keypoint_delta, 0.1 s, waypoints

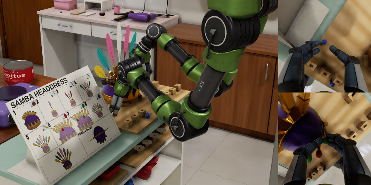R 4 701 1844, -1 98 18, 97 -4 24, 9, tips 0 -12 146, 12 12 146, -12 15 146. L -109 750 1603, -34 94 1, 2 0 100, 24, tips 0 21 145, 12 -20 147, -12 -20 146. Base. Camera 816, 0 39 92, 100 0 0

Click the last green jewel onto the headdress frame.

R501505500507500502491500498t500522488i500484493m500480491 L499500501502500494502500503t500500500i500500500m500500500 B501500500
